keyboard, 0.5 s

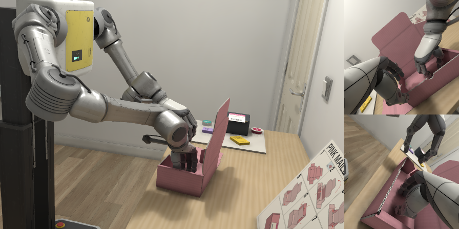R 83 540 1064, 14 99 -3, 36 -3 93, 34, tips 15 26 134, 25 76 136, 7 76 135, -11 76 131. L 70 453 1195, 26 96 -9, -88 28 38, 47, tips 14 -21 134, 25 -86 136, 6 -82 135, -12 -82 132. Base. Camera 559, 3 30 95, 100 -9 0

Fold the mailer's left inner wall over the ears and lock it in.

R> z7 L> d1 r6 w4 i1 e1 j1 x2 thumb 0 1 0 index 0 4 0
